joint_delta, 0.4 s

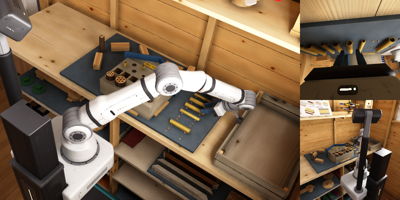R joints 46 51 66 30 98 38, 536 -327 942, -1 71 -70, -100 -2 -1, 36. Torso joints 441. Base. Camera -523 -658 2049, 60 36 -71, 58 -81 9

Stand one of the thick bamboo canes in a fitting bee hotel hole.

R500506504499490495500 B500500500
